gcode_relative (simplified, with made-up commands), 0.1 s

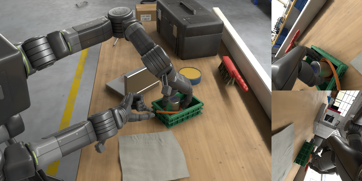R 417 390 890, 44 82 -35, -88 47 0, 6, tips 15 32 124, 15 62 126, 6 44 74, -10 40 66, -21 39 60. L 445 506 877, -24 9 -97, -63 -77 8, 49, tips 13 -7 124, 26 -71 127, 8 -70 128, -11 -43 56, -22 -42 51. Camera 886 -175 1503, -56 59 -58, 73 68 0

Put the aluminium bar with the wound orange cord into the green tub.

T1 G91 G1 X-2.4 Y-17.8 Z4.7 A-1.0 B0.4 C-0.1 S5.7
T2 G91 G1 X-0.2 Y0.4 Z0.7 A0.0 B0.0 C1.9 S33.8
